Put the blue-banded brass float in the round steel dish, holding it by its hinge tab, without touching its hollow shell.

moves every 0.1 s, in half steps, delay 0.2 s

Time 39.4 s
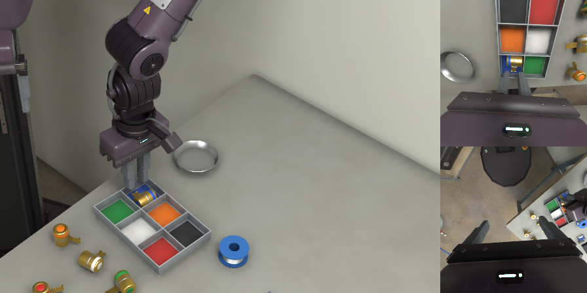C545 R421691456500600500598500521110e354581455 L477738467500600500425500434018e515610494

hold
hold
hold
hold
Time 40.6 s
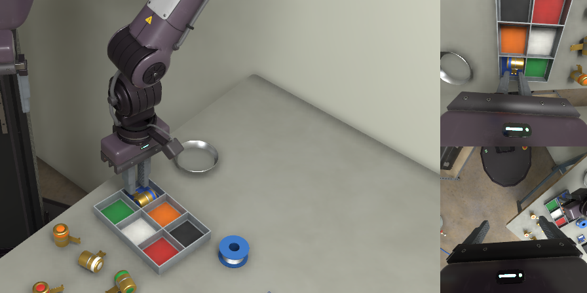C545 R421691456500600500598500521110e354581455 L477743468500600500426500433018e515614491

L496510502
hold
hold
hold
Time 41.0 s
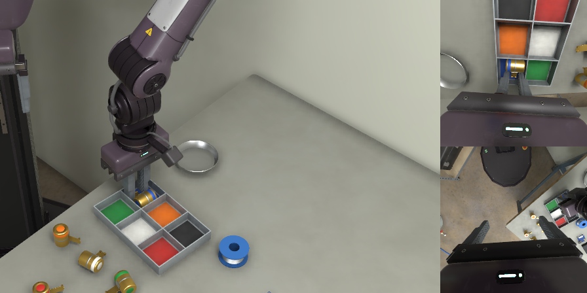C545 R421691456500600500598500521110e354581455 L477746468500600500426500433018e515616489

L498498501500500500490
hold
hold
hold
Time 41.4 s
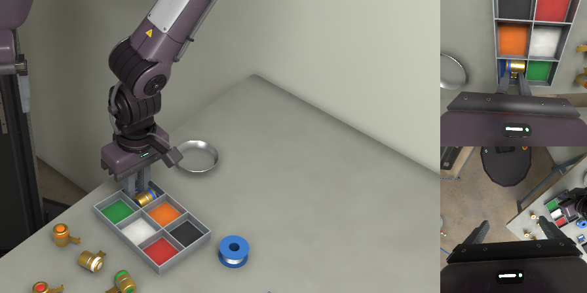C545 R421691456500600500598500521110e354581455 L477746468500600500426500433018e515616489

hold
hold
hold
hold
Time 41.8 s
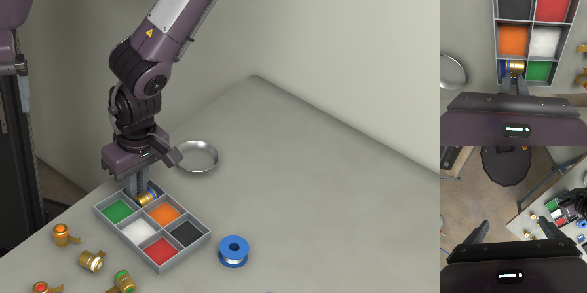C545 R421691456500600500598500521110e354581455 L477746468500600500426500433011e515616489

hold
hold
hold
hold
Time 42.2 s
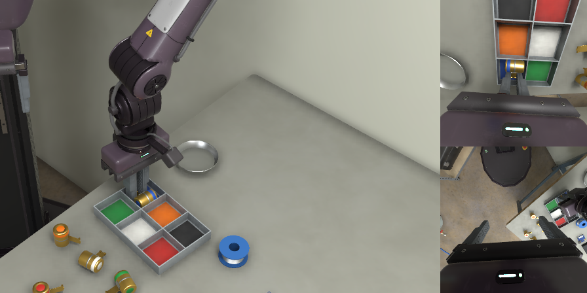C545 R421691456500600500598500521110e354581455 L477746468500600500426500433011e515616489

hold
hold
hold
L498492501
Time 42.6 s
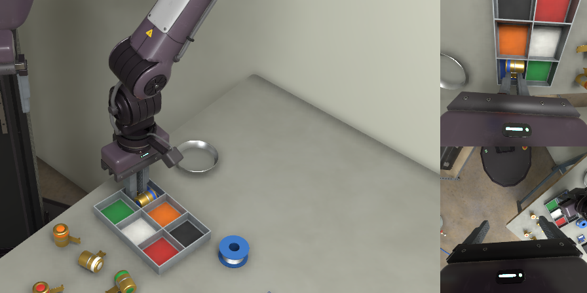C545 R421691456500600500598500521110e354581455 L477746468500600500426500433011e515616489

L498484501
L497472504
L500462504
L511454517
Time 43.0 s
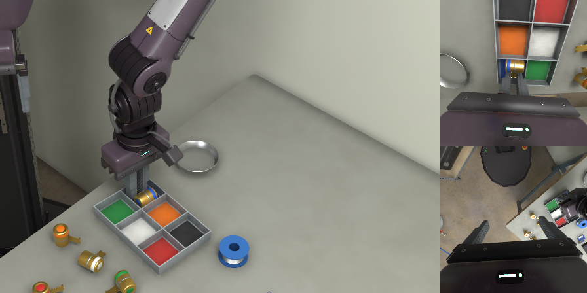C545 R421691456500600500598500521110e354581455 L477744467500600500426500433011e515614491

L526452532
L542464550
L554478564e512480600
L558492571e495468584
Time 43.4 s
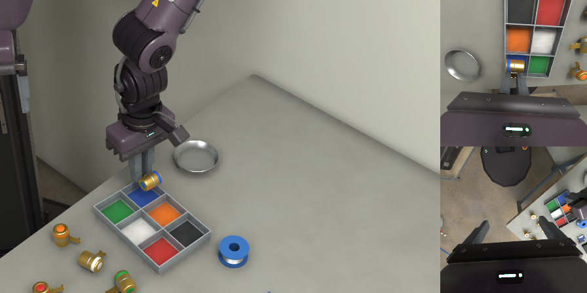C545 R421691456500600500598500521110e354581455 L481735472500600500426500433011e519608509

L562504574e482460559
L557516569
L548526556
L531530538
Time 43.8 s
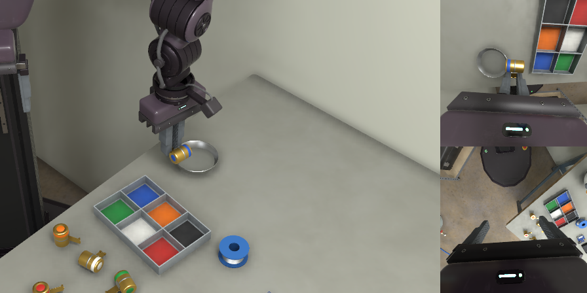C545 R421691456500600500598500521110e354581455 L496735489499600500426499433011e516601523

L516528521
L505520509
hold
hold
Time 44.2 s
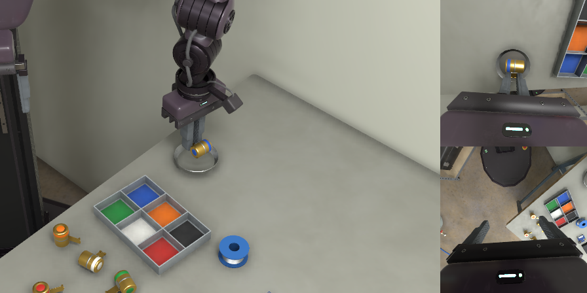C545 R421691456500600500598500521110e354581455 L501741494500600500426500433011e518604524

hold
L499498503
hold
hold
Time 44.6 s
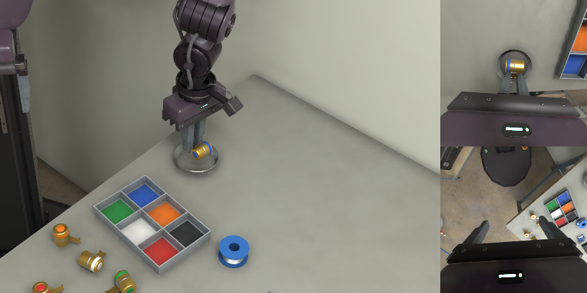C545 R421691456500600500598500521110e354581455 L500741494500600500426500433011e518604524

hold
hold
hold
hold
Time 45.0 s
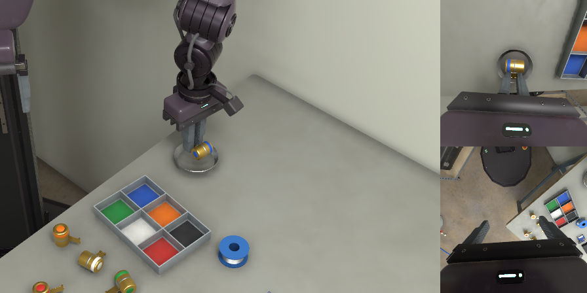C545 R421691456500600500598500521110e354581455 L501741495500600500426500433011e518604524

hold
hold
hold
hold
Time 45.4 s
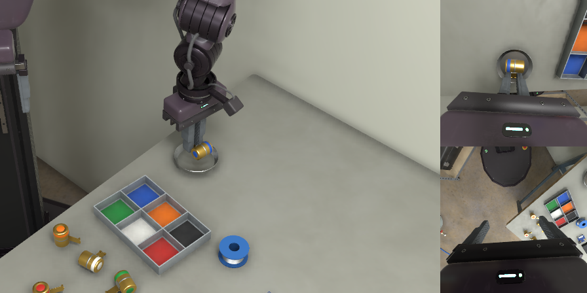C545 R421691456500600500598500521110e354581455 L501741495500600500426500433011e518604524

hold
hold
hold
hold
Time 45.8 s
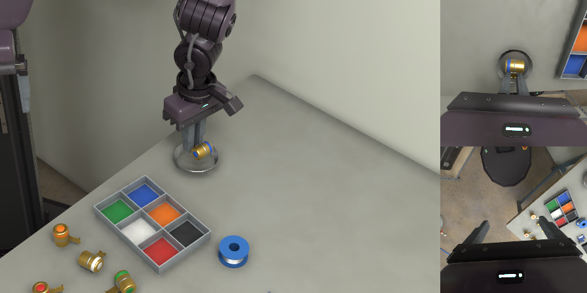C545 R421691456500600500598500521110e354581455 L501741495500600500426500433011e518604524

hold
hold
hold
hold
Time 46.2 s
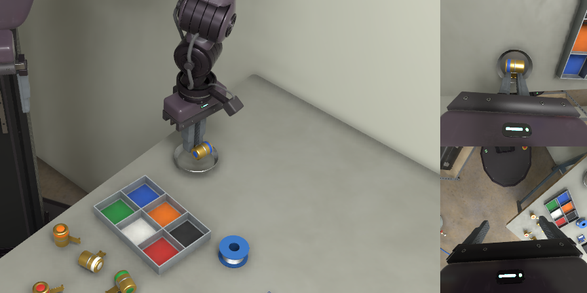C545 R421691456500600500598500521110e354581455 L501741495500600500426500433011e518604524

hold
hold
hold
hold
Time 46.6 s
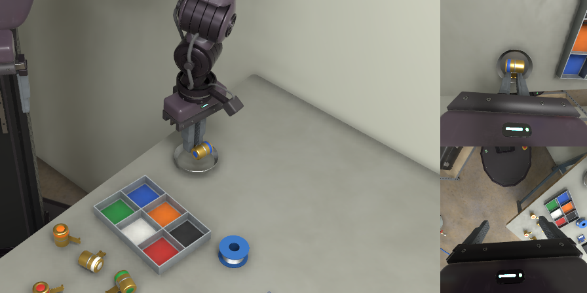C545 R421691456500600500598500521110e354581455 L501741495500600500426500433011e518604524

hold
hold
hold
hold
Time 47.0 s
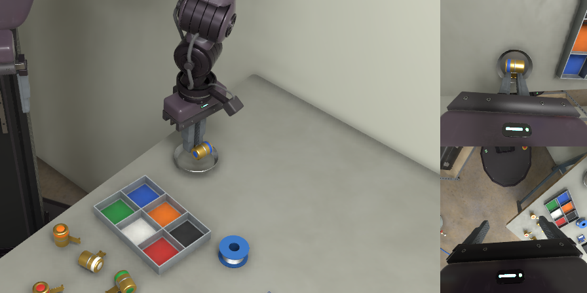C545 R421691456500600500598500521110e354581455 L501741495500600500426500433011e518604524

hold
hold
hold
hold
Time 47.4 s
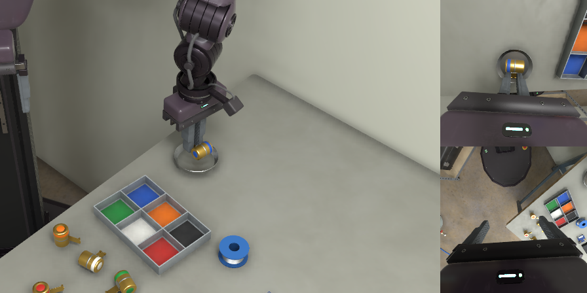C545 R421691456500600500598500521110e354581455 L501741495500600500426500433011e518604524

hold
hold
hold
hold
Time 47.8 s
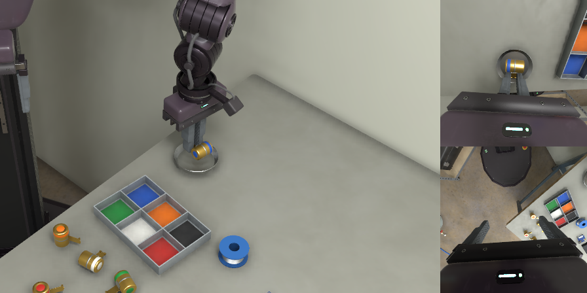C545 R421691456500600500598500521110e354581455 L501741495500600500426500433011e518604524

hold
hold
hold
hold
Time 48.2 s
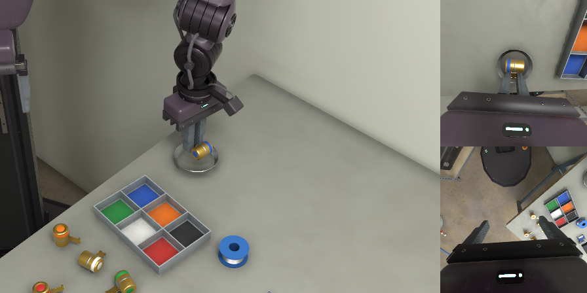C545 R421691456500600500598500521110e354581455 L501741495500600500426500433011e518604524

hold
hold
hold
hold
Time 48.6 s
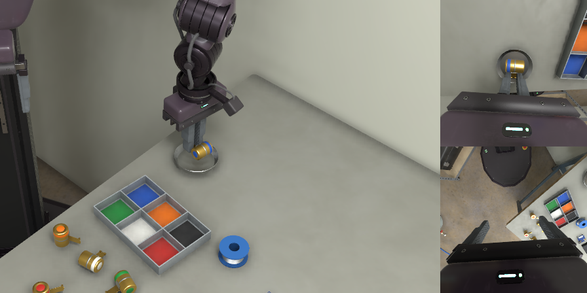C545 R421691456500600500598500521110e354581455 L501741495500600500426500433011e518604524

hold
hold
hold
hold
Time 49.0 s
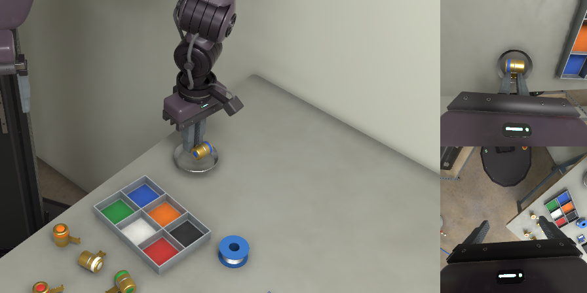C545 R421691456500600500598500521110e354581455 L501741495500600500426500433011e518604524

hold
hold
L497508499
L497516499
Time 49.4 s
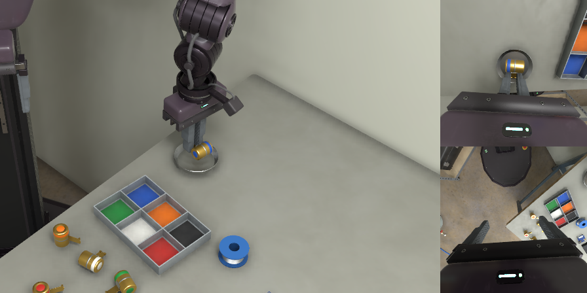C545 R421691456500600500598500521110e354581455 L501741495500600500426500433011e518604524

L498518501
L496518502
L496512502
L498506501
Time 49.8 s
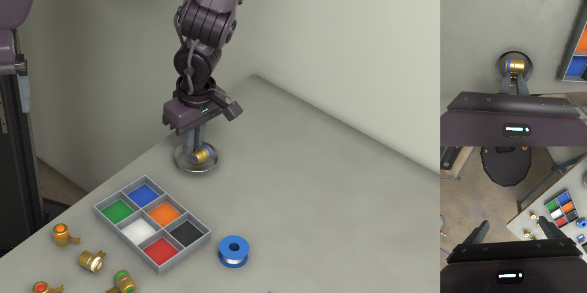C545 R421691456500600500598500521110e354581455 L501745494500600500426500433011e520609524

hold
hold
hold
hold
